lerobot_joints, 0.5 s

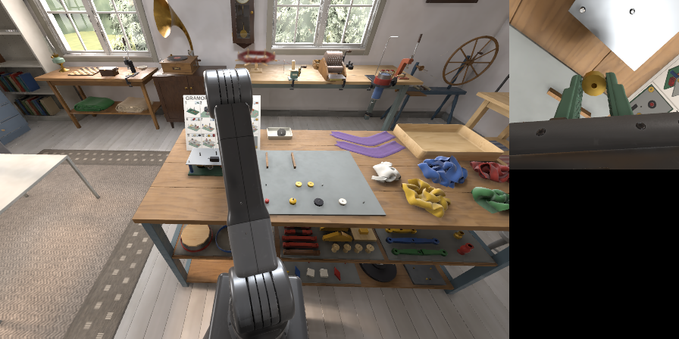R joints -16 53 51 0 76 -121, 704 110 151, 0 -1 -100, 68 73 -1, 27. Torso joints 430. Base. Head 3 41. Camera -83 5 679, 75 3 -66, 5 -100 0
{"j1.pos": -15.6, "j2.pos": 52.6, "j3.pos": 51.4, "j4.pos": -0.3, "j5.pos": 76.1, "j6.pos": -121.4, "grip.pos": 24, "t1.pos": 430.0, "forward.pos": 0.0, "left.pos": 0.0, "turn_left.pos": 0.0, "pan.pos": 2.6, "tilt.pos": 41.3}

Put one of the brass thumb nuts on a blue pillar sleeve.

{"j1.pos": -23.6, "j2.pos": 62.5, "j3.pos": 31.8, "j4.pos": 0.0, "j5.pos": 85.7, "j6.pos": -155.1, "grip.pos": 0, "t1.pos": 430.0, "forward.pos": 0.0, "left.pos": -0.1, "turn_left.pos": 0.0, "pan.pos": 2.5, "tilt.pos": 41.3}
